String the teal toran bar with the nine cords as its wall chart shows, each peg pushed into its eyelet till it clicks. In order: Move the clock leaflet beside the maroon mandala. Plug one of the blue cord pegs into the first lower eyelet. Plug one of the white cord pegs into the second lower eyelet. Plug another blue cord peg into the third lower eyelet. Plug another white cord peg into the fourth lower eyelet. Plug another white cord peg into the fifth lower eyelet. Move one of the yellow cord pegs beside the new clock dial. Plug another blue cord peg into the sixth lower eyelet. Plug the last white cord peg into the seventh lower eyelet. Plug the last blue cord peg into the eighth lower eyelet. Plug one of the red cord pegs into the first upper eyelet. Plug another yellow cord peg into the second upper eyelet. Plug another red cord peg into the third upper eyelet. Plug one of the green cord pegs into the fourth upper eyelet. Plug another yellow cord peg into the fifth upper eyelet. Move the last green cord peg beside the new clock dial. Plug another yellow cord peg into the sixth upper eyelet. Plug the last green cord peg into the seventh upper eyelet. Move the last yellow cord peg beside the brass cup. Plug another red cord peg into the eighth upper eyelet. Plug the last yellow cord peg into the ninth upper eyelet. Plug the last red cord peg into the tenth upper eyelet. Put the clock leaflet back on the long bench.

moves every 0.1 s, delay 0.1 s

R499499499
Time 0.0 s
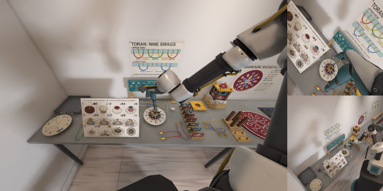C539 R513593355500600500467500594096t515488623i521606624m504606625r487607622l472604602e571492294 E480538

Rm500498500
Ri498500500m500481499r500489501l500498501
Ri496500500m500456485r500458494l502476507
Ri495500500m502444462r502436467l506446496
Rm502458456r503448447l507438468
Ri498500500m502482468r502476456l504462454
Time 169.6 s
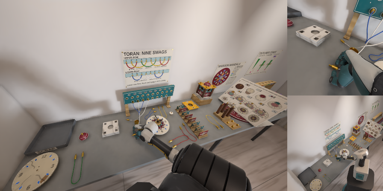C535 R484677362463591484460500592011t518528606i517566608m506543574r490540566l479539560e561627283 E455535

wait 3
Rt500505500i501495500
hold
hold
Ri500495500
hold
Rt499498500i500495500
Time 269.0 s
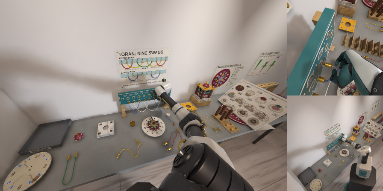C536 R541637422448580530585550515006t517532606i518562608m506544570r490540562l479539556e561596324 E455535

hold
Ri501495500
R500498499i501495500
Ri501495500
Rt500501500i500495500
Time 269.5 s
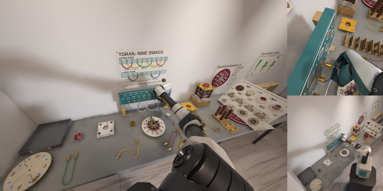C536 R541637422448580530585550515000t517537606i519557608m506543574r490540566l479539560e561596324 E455535

Rt500496500i500495499
Ri500495499
Rt500500499i500499499
Rt501506498i501497498m500501499r500500499l500500499
Rt501511495i501494495m500500497r500500497l501500497
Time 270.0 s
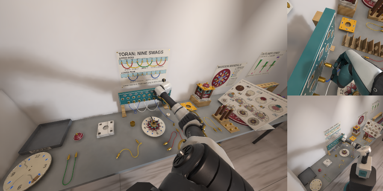C536 R541637423448580530585550515000t517534606i519550608m506543574r490540566l479539560e561596324 E455535

Rt501513494i502490493
Rt501512494m500500497r500500497l501501497
Rm500500497r500500497l501501497
R499498500t501512494i501489493m500500497
R498497503m500500497r500500497l500500498
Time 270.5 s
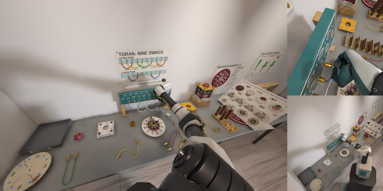C536 R541637423448580530585550515000t517538606i520551608m506543570r490540562l479540556e561596324 E455535

R498497505m500500497r500501497l500500498
R497496508t502512493m500500497l500500498
R496497510m500500497r500501498l500501498
R495497509r500501498
R496498507m500501498l500501499
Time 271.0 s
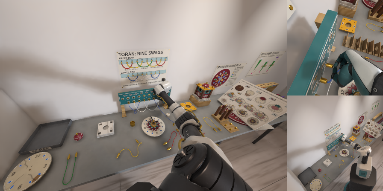C535 R540636425448580530585550515000t517538606i520551608m506543565r490541558l479540553e556596327 E455535

Rr499501499l500501499
Rm500501499r499501499
hold
Rr500501499
hold
R497498502t502510494i502491493m500500501r500501500
R499498499t501502497i500500497m500499505r500500503l501499503
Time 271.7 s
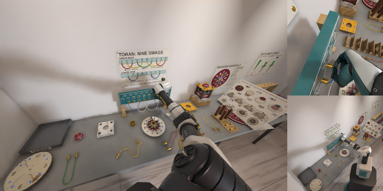C535 R540636426448580530585550515000t517538606i519551608m506545563r490543556l478542551e554596328 E455535

R500498497t500493500i498511499m500498508r500498508l501498507
R501499498500500500500t500489502i498515500m500499510r500499506l500499505
R503495495t500488503i498515501r500499503l500499503
R508487491500499500500t500493501i499507501m500501503r500500502l500500502
R509482486499494499500t500498499m500501501r500500502
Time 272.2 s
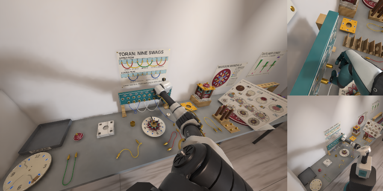C536 R541636424448580530585550515012t517528607i517566607m507543574r490541563l478540557e558596325 E455535

R506483484497488499500t500501499r500500502l500500502
R500488484496482499500r500500502
R496491485495477499500
R493494485495474499500r500499501l501499501
R492495485495472500500
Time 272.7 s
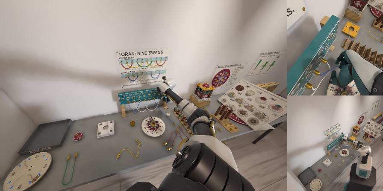C536 R542630417444582512580550533013t517528606i517567608m507544574r490541566l478540559e570588323 E455535

R492495484496472500500
R491495484496471501500
R491495483497471501500
R491496483497472502500
R492496483498472502500
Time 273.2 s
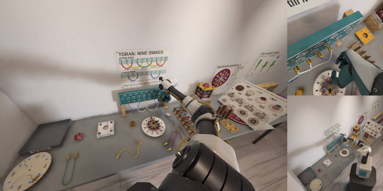C536 R538629409445581481557553563012t517528606i517567608m507544574r490540566l479539560e573583323 E455535

R491496482498472503500
R491496481499472503500
R491496480500470504500
R490496478500468505500
R489495476501466506500
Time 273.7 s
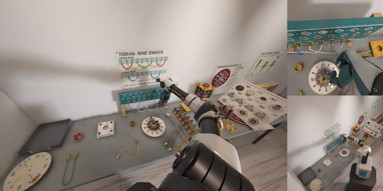C536 R534628400456578455519557580012t517528606i517567608m507544574r490540566l479539560e576579323 E455535

R489495473501463506500
R489495472502462507500
R489496471502462508500
R490495472503464509500
R491495475503469508500
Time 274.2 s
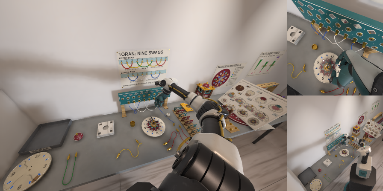C536 R530627388481576438464553577012t517528606i517567608m507544574r490540566l479539560e578576323 E455535

R493496480502476507500
R496497487501484505500
R498498493
R499498497
hold
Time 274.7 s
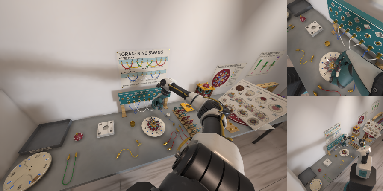C536 R528626381493577436439547563012t517528606i517567608m507544574r490540566l479539560e578575323 E455535

hold
B500499500
B499494500
B497488500
B496481500
B495474500
